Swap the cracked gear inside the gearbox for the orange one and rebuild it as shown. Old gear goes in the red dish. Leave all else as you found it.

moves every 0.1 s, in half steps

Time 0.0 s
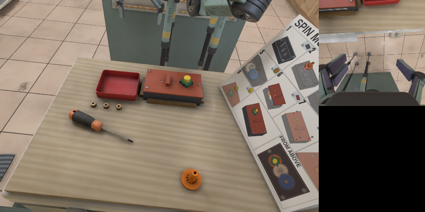C551 R490589421500600500401500514120e572558399

hold
B501498500
B504494500
B508487500
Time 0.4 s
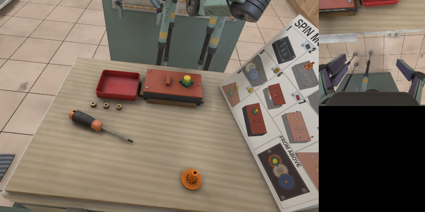C551 R488589421500600500401500514120e571558399

B512480500
B516474500
B519470499
B522466499
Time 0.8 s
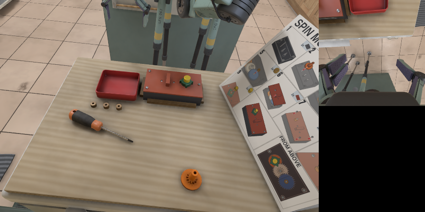C551 R476589415500600500401500514120e560558394

B524461499
B525459500
B526458500
B526458500
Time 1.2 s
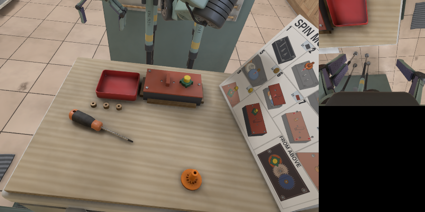C551 R457589407500600500401500514120e542558386

B525459499
B524460499
B522465499
B520469500
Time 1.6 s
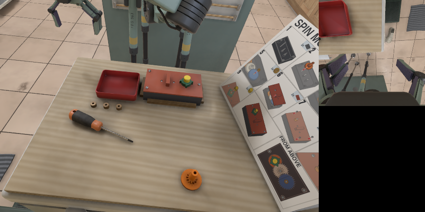C551 R439589400500600500401500514120e523558378

B518472500
B513478500
B510484500
B506490500
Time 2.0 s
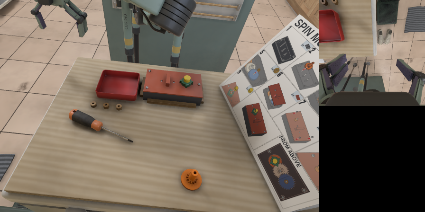C551 R430589395500600500401500514120e513558373

hold
hold
hold
hold
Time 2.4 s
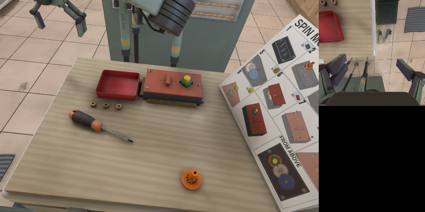C551 R430589395500600500401500514120e512558373

hold
hold
R522488495500494500460
R545478488500488500460
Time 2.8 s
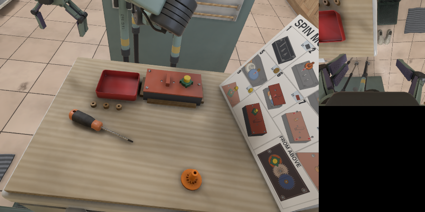C551 R432588395500600500401500511117e513558373

R574478480500482500460
R591486474500478500460e593508528
R601494470500476500460e612496550
R603498472500476498460e610500556
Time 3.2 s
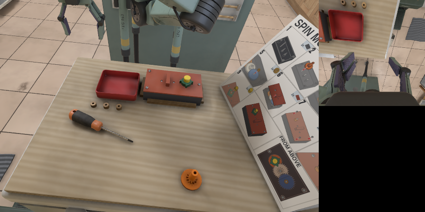C551 R452585389499600499400499495085e532559380

R607502471500476498460e608502566
R603504470502476500460e601504573
R603506470502476498461e594498584
R603508472500476498500e582500586
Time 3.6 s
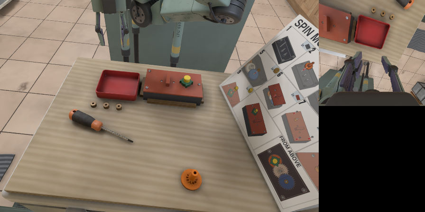C551 R474586383500600500403500478048e554560396

R603510472500476498500e575500591
R603510470500476500500e567502592
R605512470500474498500e555496595
R605514470500474498500e547498591
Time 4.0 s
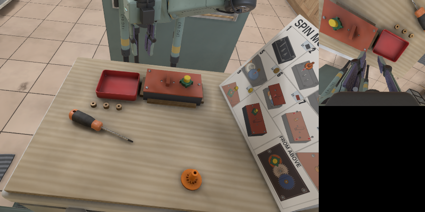C551 R493588377499600500407499462032e569560415

R603516472500476498500e537508578
R601518470500476498500e529500577
R601522470500476498500e523502569
R593522473500478498500e521512550
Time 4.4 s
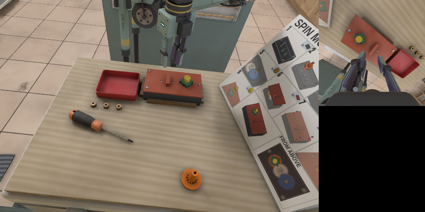C551 R518593371500600500417500445032e576561432

R580524477500480500500e517520534
R564526479498484498500
R541524486498488498500e507510519
R523520493500492498500e502496516
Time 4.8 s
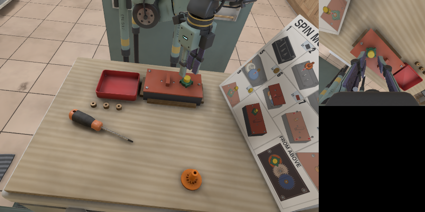C551 R529598367499600500423499436032e579565438

R510512497e499492510
hold
hold
hold
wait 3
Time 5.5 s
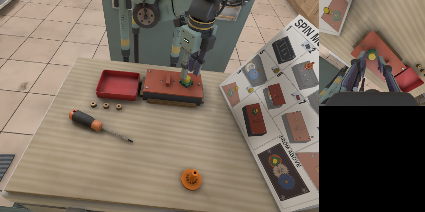C551 R530599367500600500424500435032e578564439

R498512500500500500496
R498522500
R498526498
R500520498
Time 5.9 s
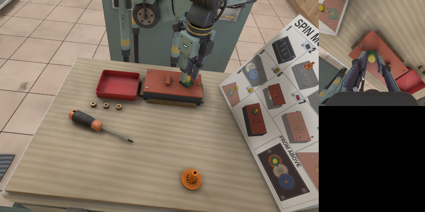C551 R530603367500600500424500435028e579566439

R500512500
hold
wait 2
R500502500
R500504500
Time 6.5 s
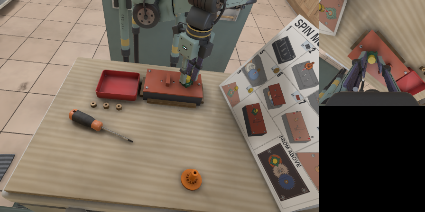C551 R530605367500600500424500435028e579567439

R500508500
R500510500
R500508500
R500500500
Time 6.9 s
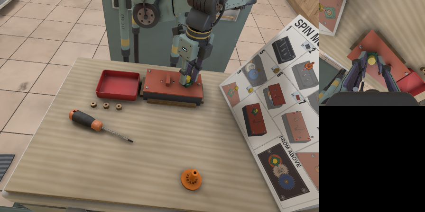C551 R530605367500600500424500435028e580567439

hold
hold
hold
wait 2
R500500500500500500490
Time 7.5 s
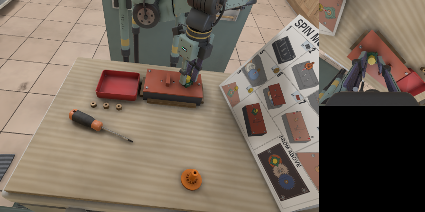C551 R530605367500600500424500435028e580567439

R500500500500500500490
R500500500500500500474
hold
hold
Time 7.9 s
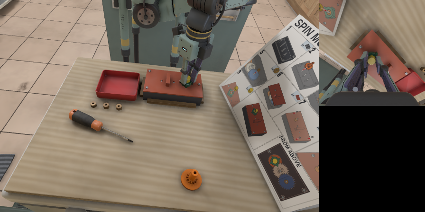C551 R530605367500600500424500435019e580567439

hold
hold
R500502500496500497500
R500502500493500495500
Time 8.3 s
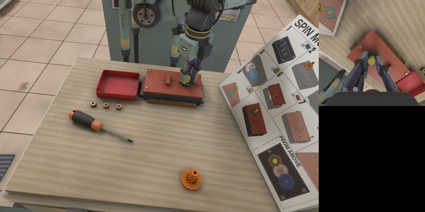C551 R530605367501600498424500435019e580567439

R500502500491500493500
R500502500491500493500
R500502500491500493500
R500502500493500493500
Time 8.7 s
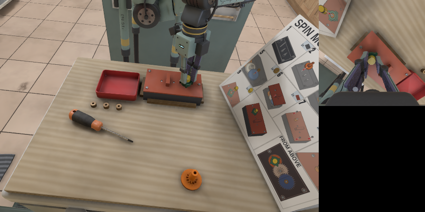C551 R530605367506599492424499435019e580566441

hold
hold
hold
R500500500504500503500
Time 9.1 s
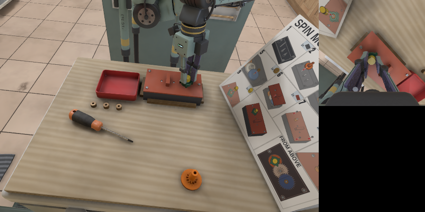C551 R530605367507599491424500435019e580566442

R500498500509500509500
R502494498513500510500
R502492498512500511500
R500496500507500505500
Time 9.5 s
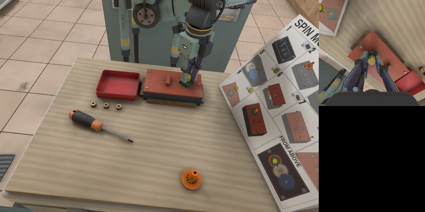C551 R530604367500600499424499435019e580567439

hold
R500500500
hold
R500496498
R499480496
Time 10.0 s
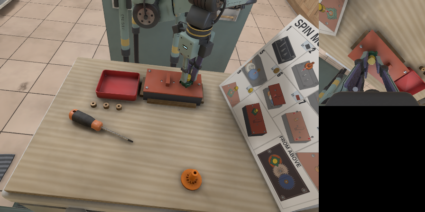C551 R530604367500600500424500435019e579567439

R499464490
R495466462
R489482431
R485502407
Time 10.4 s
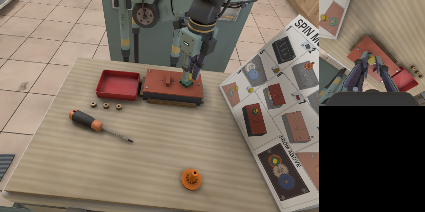C551 R529598362500600500424500435019e576563431

R484514397e469494417
R484524397498500500500e467500420
R484530399
R485536401
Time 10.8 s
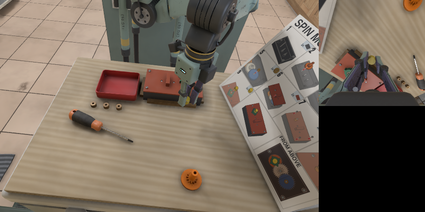C551 R526602338500600501424500435019e569563413

R485540401
R485544405
R489546415
R491548433
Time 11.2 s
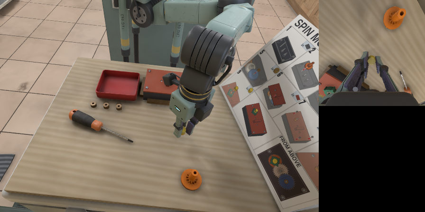C551 R523609320499600501424500435019e560568398

R494546454
R497538478
R499528492498500500515
R500514500
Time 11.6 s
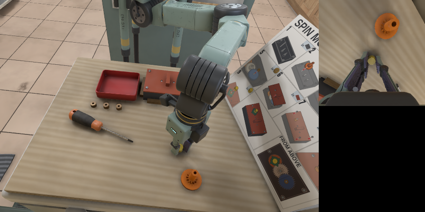C551 R522618312500600500424500435019e558572393

hold
hold
hold
hold
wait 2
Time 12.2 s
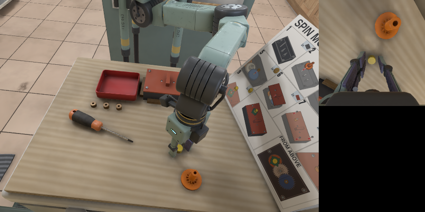C551 R522619312500600500424500435034e559572394

R501476504500500500514
R502452516
R508438545
R512442577
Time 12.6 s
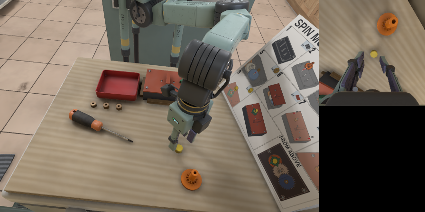C551 R523611316500600500424499435046e560568397

R515446597
R516454607
R519464608
R519470608
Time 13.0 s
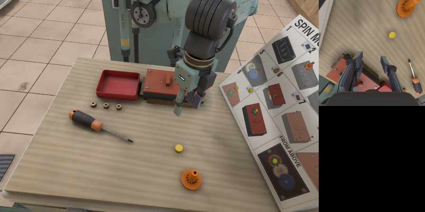C551 R526601338500600499424499435048e570563414

R517476611
R517482609e530494591
R515494597
R513504579
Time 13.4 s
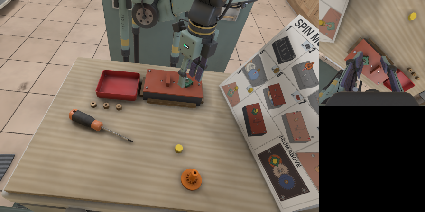C551 R529597360500600498424499435048e577563433

R509514549
R504518528
R502514512
hold
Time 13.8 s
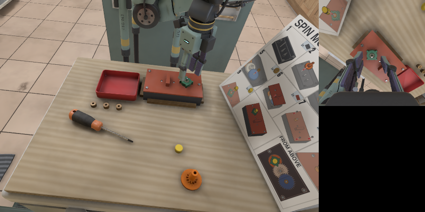C551 R531600367500600499424499435048e579565439

hold
hold
hold
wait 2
R500516500
